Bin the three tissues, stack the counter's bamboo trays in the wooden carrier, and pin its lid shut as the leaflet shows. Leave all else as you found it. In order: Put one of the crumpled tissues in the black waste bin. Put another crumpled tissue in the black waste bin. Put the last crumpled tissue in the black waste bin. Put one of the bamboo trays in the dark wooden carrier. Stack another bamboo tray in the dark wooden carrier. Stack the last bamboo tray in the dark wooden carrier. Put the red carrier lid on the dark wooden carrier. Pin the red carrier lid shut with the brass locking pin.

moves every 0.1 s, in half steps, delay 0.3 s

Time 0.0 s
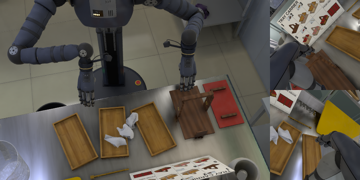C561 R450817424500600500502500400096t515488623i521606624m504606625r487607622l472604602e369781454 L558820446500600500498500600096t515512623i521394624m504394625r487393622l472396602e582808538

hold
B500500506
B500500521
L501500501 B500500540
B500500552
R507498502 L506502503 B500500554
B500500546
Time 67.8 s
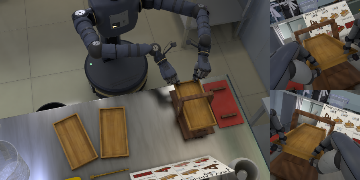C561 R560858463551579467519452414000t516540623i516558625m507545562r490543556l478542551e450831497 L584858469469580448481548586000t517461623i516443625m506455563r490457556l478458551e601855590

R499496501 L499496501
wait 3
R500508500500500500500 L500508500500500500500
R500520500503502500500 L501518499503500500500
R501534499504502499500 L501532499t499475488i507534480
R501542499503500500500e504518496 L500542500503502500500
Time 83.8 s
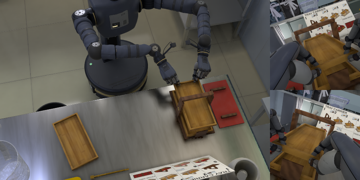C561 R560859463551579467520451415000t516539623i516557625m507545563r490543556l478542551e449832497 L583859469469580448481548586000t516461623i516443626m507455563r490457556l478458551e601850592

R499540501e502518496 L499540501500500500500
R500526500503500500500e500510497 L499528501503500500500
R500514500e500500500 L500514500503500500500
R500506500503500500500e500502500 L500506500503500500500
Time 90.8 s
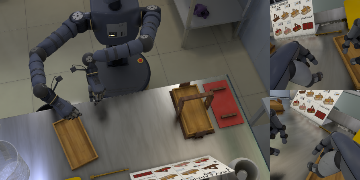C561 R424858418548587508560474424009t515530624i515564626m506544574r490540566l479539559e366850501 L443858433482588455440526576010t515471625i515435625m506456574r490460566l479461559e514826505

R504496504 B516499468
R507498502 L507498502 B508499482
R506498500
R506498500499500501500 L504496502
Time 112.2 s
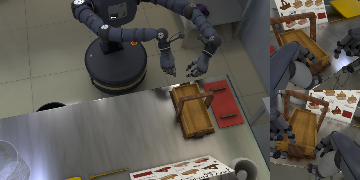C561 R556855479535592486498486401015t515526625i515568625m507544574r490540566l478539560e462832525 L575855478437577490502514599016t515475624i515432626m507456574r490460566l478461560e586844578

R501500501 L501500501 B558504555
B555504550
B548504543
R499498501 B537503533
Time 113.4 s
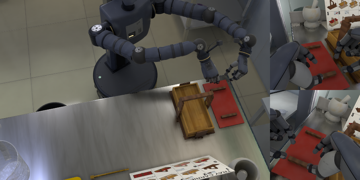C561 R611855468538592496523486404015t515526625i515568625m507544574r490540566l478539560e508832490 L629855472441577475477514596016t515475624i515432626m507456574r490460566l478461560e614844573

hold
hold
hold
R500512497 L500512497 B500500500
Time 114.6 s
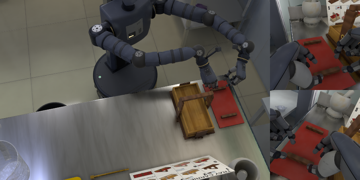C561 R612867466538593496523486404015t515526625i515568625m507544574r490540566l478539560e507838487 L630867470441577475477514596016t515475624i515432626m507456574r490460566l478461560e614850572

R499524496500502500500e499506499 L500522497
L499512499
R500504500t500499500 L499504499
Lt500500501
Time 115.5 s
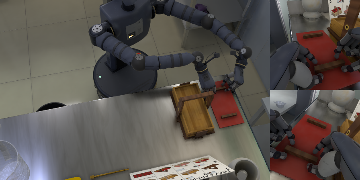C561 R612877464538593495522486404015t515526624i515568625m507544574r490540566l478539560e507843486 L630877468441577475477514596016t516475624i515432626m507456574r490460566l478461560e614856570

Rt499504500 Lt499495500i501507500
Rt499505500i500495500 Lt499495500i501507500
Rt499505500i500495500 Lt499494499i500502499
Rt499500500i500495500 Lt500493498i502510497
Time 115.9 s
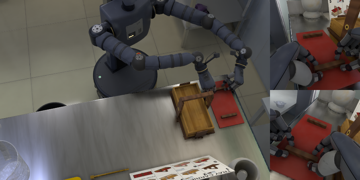C561 R612877464538593496522486404008t516531625i515564625m507544574r490540566l478539560e508843486 L630877468441577475477514596007t516469625i515439626m507456575r490460566l478461560e614856570

Rt500512496i502489496m500500499r500500499l501501499 L500502500t501481493i504522491m500500497r500500498l501499498
Rt502524490i504477490m500500497r500500497l501500497 Lt503471487i507533484r500500497
R500500500t504534483i507469483 L500500500t503467484i506536480m500500497l501500497
R500494500496500498500t503532484m500500497r500500497l501500497 L499492501497500500500m500500497r500500497l501500497
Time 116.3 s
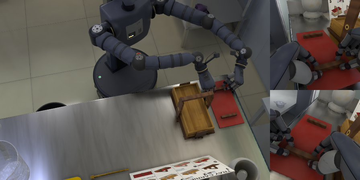C561 R612877464538593495522486404003t516534625i515560626m507544574r490540566l478539560e508843486 L630877468441577475477514596003t516466625i516441626m507456575r490460566l478461560e614856570

R500486500493500498500t503532484i505469483m500500497r500500497l501500497 L499486501493500498500t502475489i506529486m500500497r500500497
R499478501492500497500t502525489i505475488m500500497e501494499 L500478503490500498500t501483494i504521492m500500497l500500498e508494515
R498476504489500497500t501517494i503483493m500500497r500500497l500500498e497484500 L500474503489500497500i504522491m500500497r500500497l500500498e508492517
R498472504489500497500t501514495i503485494m500500497r500501497l500500498e499482501 L497472503489502497500t499479492i502526488m500500497l500500498
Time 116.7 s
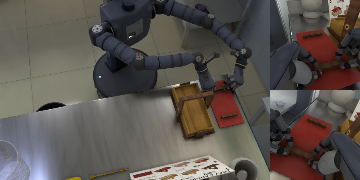C561 R612877464538592495522485404000t516536624i516558625m507544571r490540563l479539557e507843486 L630877468441577475477514596000t516465624i516442626m507456571r490460563l479461557e614856571

R500466503489500497500t502518494i503482493m500500497l500500498 L496468501489502499500t498475489i496530485m500500497r500499497l500499498
R500450500t501516495i503482493m500500497r500501497l500501498 L501450501492500500500t503472488i505532484m500500497l500499498
R497434503496500498500m500500497 L501434504t505469486i507534482m500500497r500499498
R491424517t501519493i504478491m500500497r500501498l500501499 L495424518t504472488i506531484l500499498
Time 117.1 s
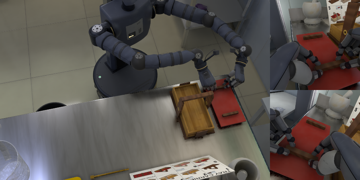C561 R612872464540591488522478405001t516536624i516560626m507544568r490540560l479539554e507840486 L630872468443576469478522595002t516465624i518442627m507456567r490460559l479461554e616855574

R487426536497502500500t502522491i505475489m500501498l500501499 L490428536499502499500t504469486i507534482m500499498r499499498
R480450567t502520492i505476490m500501498r500501499e497462511 L484450566t504468485i507535481l500499499e526484573
R473476595500504500500t501517494i503480492r499501499l500501499e494466508 L476476592499504501500r499499499e529500606
R468490608500506500500t501515495i504481493l500501499e499474511 L472490606499506501500t505468485r500499500e523510617
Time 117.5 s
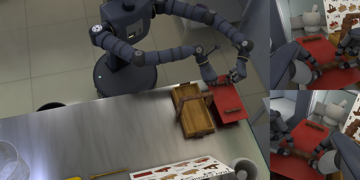C561 R612860465541590485522475406001t516536624i516560626m507544564r490541557l479540552e507835487 L630860469443575467478525594001t515465624i516442626m507456564r490459557l479459552e616850575

R467494609t501519493i504478491r500501499e508478517 L471494608
R464496606499504501500t501522491i505475489e507476523 L467496606500504500500
R459496600t501525489i505472486r500501500e502462526 L460498599500504500500
R441496572500500500500t502528487i506469484e479456503 L443496574
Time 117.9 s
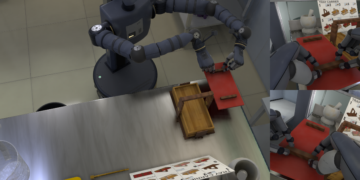C561 R607853484540590484519474405001t516536624i515560626m507545562r490542556l478541551e506828490 L625853487442575468481526595002t515465624i516442626m507455563r490458556l478458551e621849595

R422496536500496500500t502530485i507466482e453450481 L423496543500496500500
R411498500501494501500e433462459 L412498510501492501500
R409498480501492501500t502530486e426480446 L410500490501492501500
R412498475501490501500e423492443 L412500483500492500500
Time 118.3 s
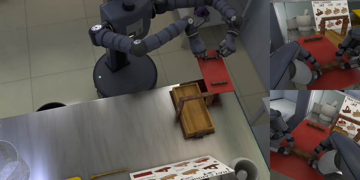C561 R598852504540590482518474405001t517537624i516560626m507545562r490543556l478542550e505820493 L616852507442575468482526595001t516465624i516442626m507455562r490457556l478458551e621851617

R413498473500490503500e420498445 L413498482500490500500
R413498473499490501500e417502451 L412500483500490500500
R413498473500490500500e416506455 L412500483500490500500
R418498475500490500500e415506461 L417498483499490501500
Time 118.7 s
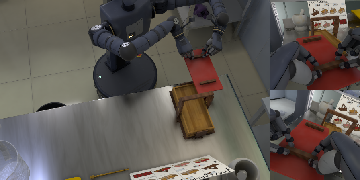C561 R579852502541590486523474406000t517537624i516560626m507545562r490543556l478542550e490815482 L597852506444575466477526594001t516465624i516442626m507455562r490457556l478458551e621849621

R426500478500492500500e422508468 L424498485499492501500
R444500483499494501500e437508479 L441500489499494499500
R462498488 L461500493499494499500
R480498493 L482500498
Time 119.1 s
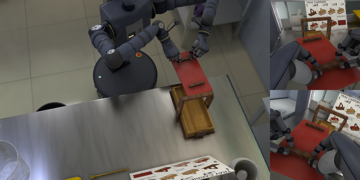C561 R561852497542590489531474408000t517537624i516560626m507545562r490543556l478542550e472816472 L578852502446575462470525592001t516465624i516442626m507455562r490457556l478458551e621845617

R493498498500500500500 L494500500
Rt501527488i506469484
Rt502529486i507466482
R500498497 L501500499
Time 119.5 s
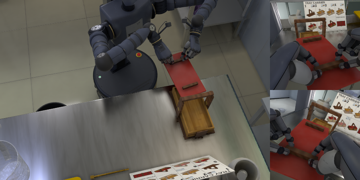C561 R552852494542590490533474409000t517537624i516560626m507545562r490543556l478542550e462818469 L569852500448575459466526590001t516465624i516442626m507455562r490457556l478458551e621843612

R501498486 L502498487500502500500
R498496474500502500500 L501498475
R496496466500504500500 L497498464501502501500
R493496463 L495498462500502500500
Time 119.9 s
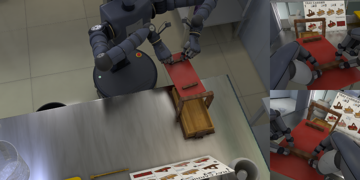C561 R552852494542590490534474409000t517537624i516560626m507545562r490543556l478542550e462818469 L569852500448575459466526591001t516465624i516442626m507455562r490457556l478458551e621843612

R502498463500504500500 L503498462500504500500
R514498465500506500500 L516498461500506500500
R527500464497510500500 L532500458500508500500
R536500462497512500500e527496505 L540502452499512499500
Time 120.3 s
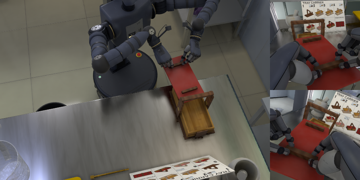C561 R551851486542590490532475409000t516537624i516560626m507545562r490543556l478542550e458820467 L568851492447575461468525591001t516465624i516442626m507455562r490457556l478458551e621842605

R536498448500512500500e522498504 L541500441497510500500
R534498434499510499500e516508499 L539500427499508501500
R532502422499508499500e509516495 L534502418500506500500
R529506419499506499500e505518493 L529506416499504499500
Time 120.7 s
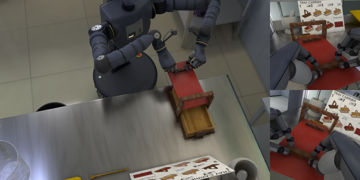C561 R557851478540591487526475407000t516537624i516560626m507545562r490543556l478542550e461821467 L575851483444575465475525594001t516465624i516442626m507455562r490457556l478458551e621843597

R522510423e502518493 L526512422
R517512430 L519514431
R512510445 L514512447
R507506461 L509508462
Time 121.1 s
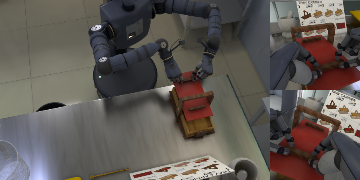C561 R564852462540591485521475405000t516537624i516560626m507545562r490543556l478542550e463823466 L582852466442575468480525595001t516465624i516442626m507455562r490457556l478458551e618846582

R504502480 L505502482
hold
L501498501
hold
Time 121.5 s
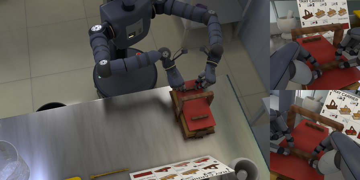C561 R566855451540590485521475405000t516537624i516560626m507545562r490543556l478542550e463827465 L584855455442575468479525595001t516465624i516442626m507455562r490457556l478458551e614848571

L500500500500500500500
hold
R499500501 L501500501
R499508501 L500508503t504475490i506529486r500499499
R499518501499502499500t501529487i507466481 L500516503499500499500t503483494i504522491m500500499l500499499
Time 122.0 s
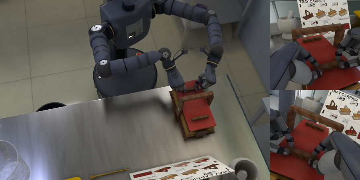C561 R566855451540590485521475406000t516537624i516560626m507545562r490543556l478542550e463827465 L584855455443575467479525595001t516465624i516442626m507455562r490457556l478458551e614848570

R499522501501502499500 L500520500t503482494
R499518501 L500518500503502500500t504479492i505525489
R499514501503500500500 L500514500t504475490i506528487m500500501l500500501
R499510501 L499508501503500500500t504471488i506531485
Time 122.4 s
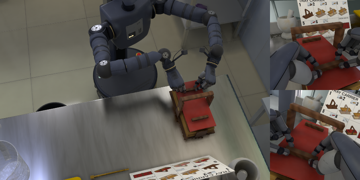C561 R566857451540590484521474406000t516537624i516560626m507545562r490543556l478542550e463828465 L584857455443575467480525594002t516465624i516442626m507455562r490457556l478458551e614849571

R499506501 L500506503t504469486i507534482
R499504501501500501500t501526489i506468484 L500506500503500500500t504467485i507535481
R500504500t500518493i505475489 L500504500t504474489i506528486
R500502500500500500500 Lt502482494i503521492m500500499l501500499
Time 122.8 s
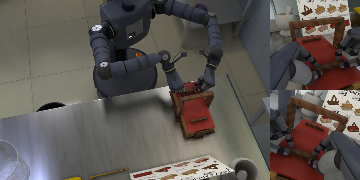C561 R566860451540591486520477405000t516537624i516560626m507545562r490543556l478542550e463830464 L584860455443576469480524595002t516466624i516443626m507455562r490457555l478458551e614850570

Rt500517494i504477490 Lt502485495i503518493
Rt499512496i503482493 Ll501500500
Lt503484495
Rt499516494i501478490
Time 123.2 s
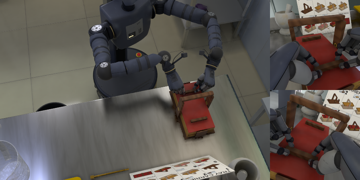C561 R566861451540591487520478405001t516536624i516559626m507545562r490543556l478542550e463831464 L584861455442576470480522596002t516466624i516443626m507455563r490457555l478458551e614851570

Rt500508497i502489496 Lt501492498i501509497
Rt501500500i502499500 Lt500499500i500499500
Rt501499500i502502500 Lt500501500i500498500
Rt501498500i502503500 Lt500502500i500497500
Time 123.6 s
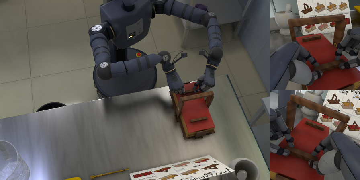C561 R566861451540591487520478405002t515536624i516559626m507545562r490543556l478542550e463831464 L584861455442576470480522595003t516467625i516443626m507455562r490457555l478458551e614851570

Rt501497500i501503500 Lt500503500i499497500
Rt500492500i500507500m500499503r500499502l500499501 Lt500507499i499491499m500500502r500501502l500501501
Rt499491500i498507500m500499506r500497503l501498505 Lt499509499i499490499m500502507r500504504l501502504
Rr500499505l500499504 Li500493499m500501505r500501505l500502503
Rt498495500i497502500m499500506r500499503l501498504 Lt499505500m499501507r500503505l501502505
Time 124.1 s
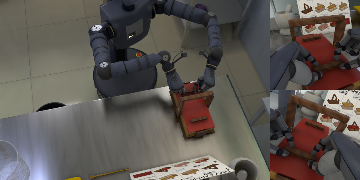C561 R566861451540591487520477405006t517533624i519563626m507545562r490543556l478542550e463831464 L584861455443576470480522595007t516469625i516439626m507455562r490457555l478458551e614851570

Rt498496500m499500506r500501505l501499504 Lt499504501r500500506l500501503
Rr500499505l501499504 Lm500499504l500500503
Rt498496501m500500502r500499505 Lm500500502r500499503l500500503
R500494500m500500502 L500494500t499504500m500500502r500500502l500500502e500490503
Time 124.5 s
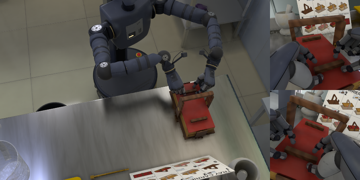C561 R566861451540591487520477405016t516526624i516570626m507544568r490541560l478540555e463831464 L584861455443576470480522595018t515476624i515430625m507456568r490459560l478460554e614851570

R499482501l500500501e498486504 L499482501m500500502
R497466506e498476507 L500466506t499502500m500500502l501500501
R495452513t501501500 L497452514497498500500t500497500
R493458520497498500500t501502500 L493458522494498500500t500496500
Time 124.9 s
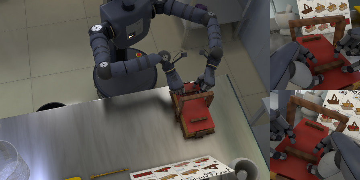C561 R566861451540591487520477405018t515524624i515570626m506544573r490540566l479539559e463830464 L584861455442576470480522596020t515478625i515430625m506456572r490459565l478461558e614850570

R492476527494496500500 L490476528494498500500
R493492522494498500500 L492494524496498501500t500498500
hold
L500500503500500500500
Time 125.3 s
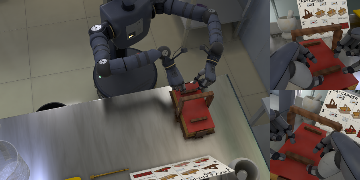C561 R565852454540591486521477405019t515523625i515570626m506544574r490540566l478539559e462826465 L584852458443576468479524595020t515478624i515430625m506456574r490460566l479461559e614846572

hold
hold
hold
hold
